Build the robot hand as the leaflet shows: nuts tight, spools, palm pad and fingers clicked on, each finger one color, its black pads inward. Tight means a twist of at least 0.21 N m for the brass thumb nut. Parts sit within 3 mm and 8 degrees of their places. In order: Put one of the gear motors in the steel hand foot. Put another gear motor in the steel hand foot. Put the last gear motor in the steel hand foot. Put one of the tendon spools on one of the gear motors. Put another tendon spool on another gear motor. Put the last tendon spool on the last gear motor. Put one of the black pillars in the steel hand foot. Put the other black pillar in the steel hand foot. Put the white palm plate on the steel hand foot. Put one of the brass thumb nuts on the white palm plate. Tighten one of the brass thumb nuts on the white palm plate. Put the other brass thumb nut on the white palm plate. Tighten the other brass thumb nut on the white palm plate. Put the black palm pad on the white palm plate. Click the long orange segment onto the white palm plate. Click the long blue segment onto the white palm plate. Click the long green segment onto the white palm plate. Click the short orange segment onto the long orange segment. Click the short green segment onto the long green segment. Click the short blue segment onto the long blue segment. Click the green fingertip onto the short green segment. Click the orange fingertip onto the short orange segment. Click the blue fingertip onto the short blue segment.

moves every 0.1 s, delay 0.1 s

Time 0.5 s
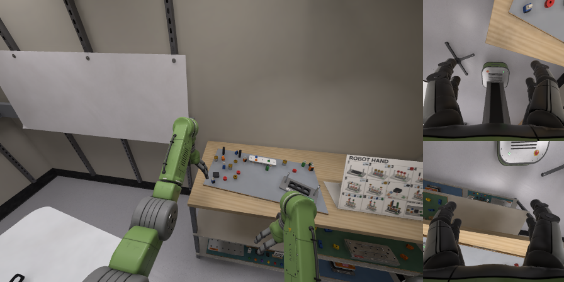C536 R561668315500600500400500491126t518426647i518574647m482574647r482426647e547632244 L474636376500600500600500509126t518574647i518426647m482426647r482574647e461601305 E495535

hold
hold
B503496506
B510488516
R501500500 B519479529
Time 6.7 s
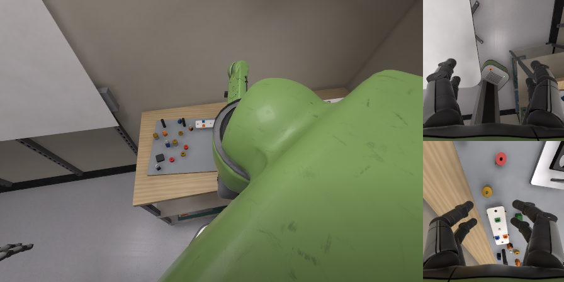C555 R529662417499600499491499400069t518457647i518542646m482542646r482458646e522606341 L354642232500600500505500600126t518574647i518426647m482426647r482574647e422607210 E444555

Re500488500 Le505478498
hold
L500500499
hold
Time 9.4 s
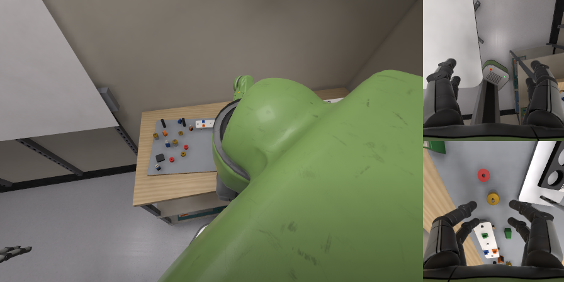C555 R534672405500600500491500400053t518465647i518534647m482534647r482465647e523613328 L354642232500600500504500600126t518574647i518426647m482426647r482574647e422607209 E444555

R500521499t500512500i500488500m500488500r500513500
R501515500500500500500t500512500i500487500m500487500r500513500
R501508499t500503499i500495498m500495498r500505498
R500503498t500507498i500488496m500488496r500512496
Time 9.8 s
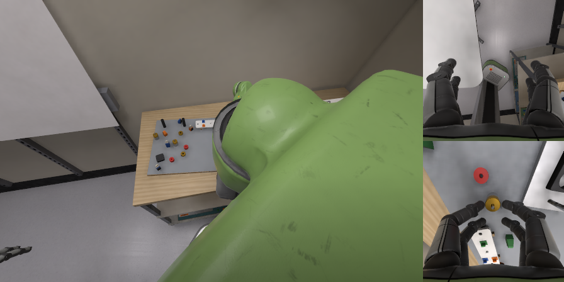C555 R535680405500600499491499400025t518480647i518521647m482519647r482481647e523615329 L354642232500600500504500600126t518574647i518426647m482426647r482574647e422607209 E444555

Rt500513494i500480491m500482492r500518492
Rt500517493i500477490m500480491r500520491
Ri500478491m500487494r500513494
Rt500517494i500476491m500490496r500510496
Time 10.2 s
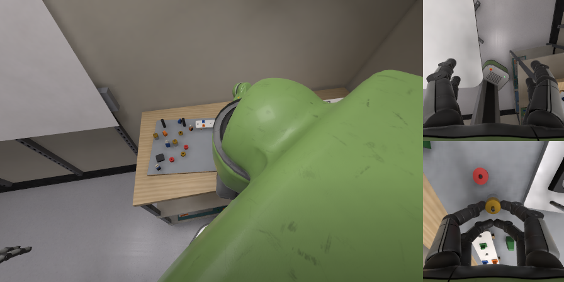C555 R534680405500600500491500400021t518481646i518519645m482506641r482494641e523616329 L354642232500600500504500600126t518574647i518426647m482426647r482574647e422607209 E444555

R500498499
R500492499
R501486498
R505485492
R510488483
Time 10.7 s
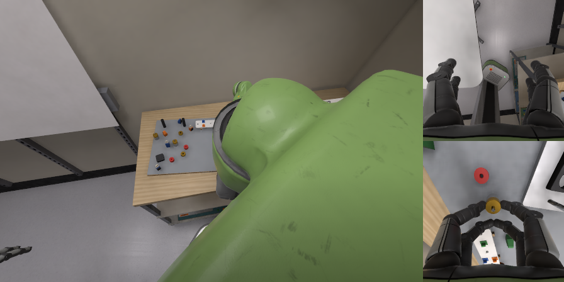C555 R535677404500600500491500400021t518481646i518519646m482506642r482494642e524615327 L354642232500600500504500600126t518574647i518426647m482426647r482574647e422607209 E444555

R518490470
R526491458
R531491451
R532492449499501500500
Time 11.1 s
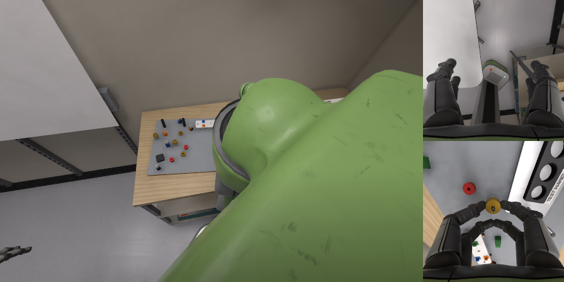C555 R543673391500600501491500400021t518481646i518518646m482506642r482494642e525618313 L354642232500600500504500600126t518574647i518426647m482426647r482574647e422607209 E444555

R531493450
R529495454
R522497466
R515497478
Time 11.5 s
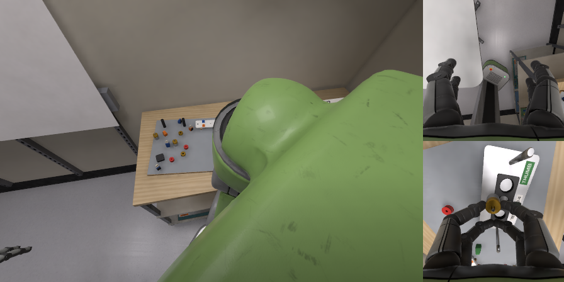C555 R556671371499600501490501401021t518481646i518519646m482506642r482494642e525619300 L353642232500600500504500600126t518574647i518426647m482426647r482574647e422607210 E444555

R508498489
hold
hold
hold
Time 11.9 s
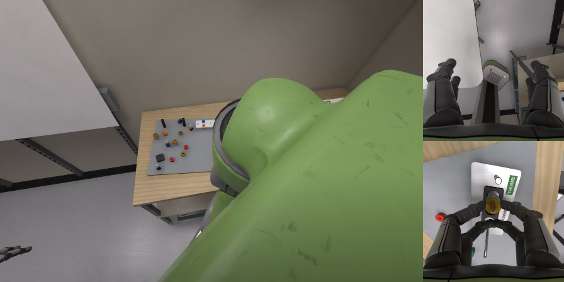C555 R558670367499600500490500400021t518481646i518518646m482506642r482494642e525618299 L353642232500600500504500600126t518574647i518426647m482426647r482574647e422607210 E444555

R501505498
R501510498
R501511499
R501509500
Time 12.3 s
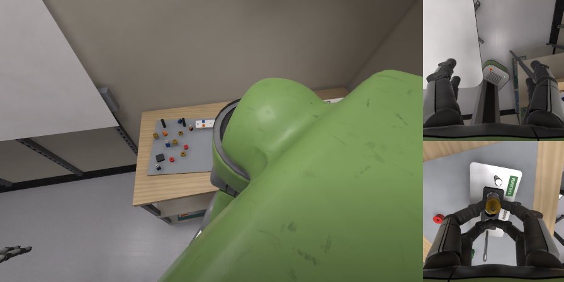C555 R558673367499600499490499400021t518481646i518518646m482506642r482494642e525619299 L354642232500600500504500600126t518574647i518426647m482426647r482574647e422607210 E444555

R501507499
R500507499
R500505499
R500504499
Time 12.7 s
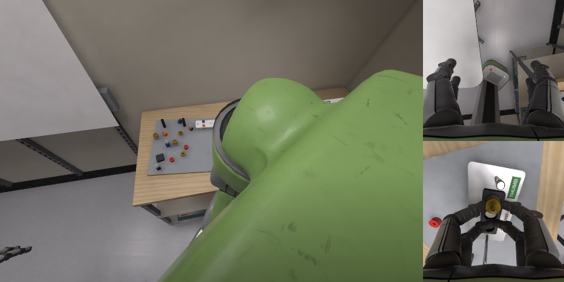C555 R559677367499600499490499400021t518481646i518518646m482506642r482494642e525621299 L353642232500600500504500600126t518574647i518426647m482426647r482574647e422607210 E444555

R501502499
hold
hold
hold
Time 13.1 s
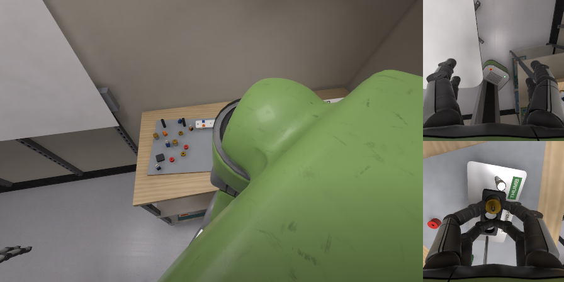C555 R559677368500600500490500400021t518481646i518519646m482506642r482494642e525621299 L354642232500600500504500600126t518574647i518426647m482426647r482574647e422607210 E444555

R500500498t500509497i500487496m500495498r500505498
R500499498t500499500i500499500m500499500r500501500
R501498499i500501500m500501500r500499500
R501495499t500499500i500502500m500501500r500499500
R500484499t500499500i500502500m500502500r500498500
